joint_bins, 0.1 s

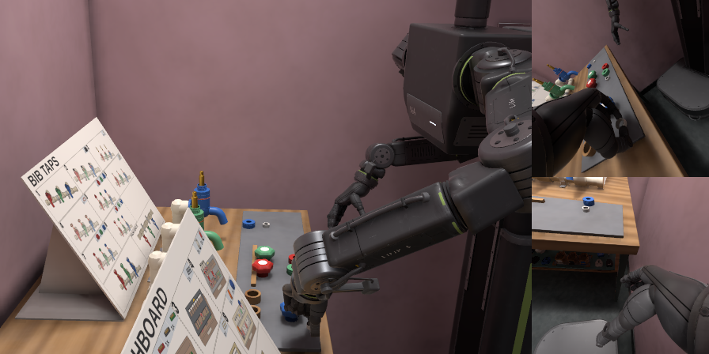R joints -54 3 10 136 24 -55 31, 207 -197 -24, -3 54 -84, 84 -44 -31, 81, tips 13 -10 103, 18 89 104, 3 90 105, -11 90 102, -24 88 86. L joints 71 71 -106 92 128 -50 -95, 405 326 32, 0 0 -100, 0 100 0, 6, tips 15 -25 90, 15 -51 91, 5 -38 53, -8 -35 48, -18 -35 43. Torso joints 759. Camera 573 1100 570, -11 -94 -33, -99 10 3

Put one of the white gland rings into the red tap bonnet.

128 128 128 128 128 128 128 255 128 128 128 128 128 128 128 128 128 128 128 128 128 128 128 131 128 128 131 126 130 138 0 128 128 128 128 128 128 128 128 128 128 128 128 128 128 128 128
